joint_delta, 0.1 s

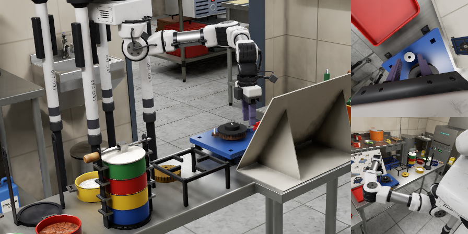R joints -38 96 89 87 85 90 -108, 812 -53 87, 2 0 -100, 86 -51 2, 42. Torso joints 679. Camera 1888 -1534 760, -65 68 -34, 74 67 -5

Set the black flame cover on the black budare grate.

R506515490506511520533506
